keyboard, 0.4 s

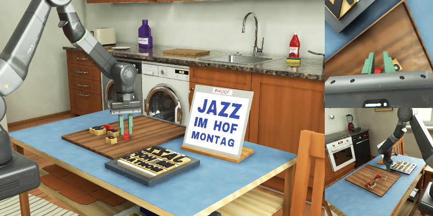R -145 460 1451, 0 100 0, -97 0 -25, 20. Base. Camera 530, 0 25 97, 100 1 0

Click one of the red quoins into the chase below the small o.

> a7 f8 w77 e9
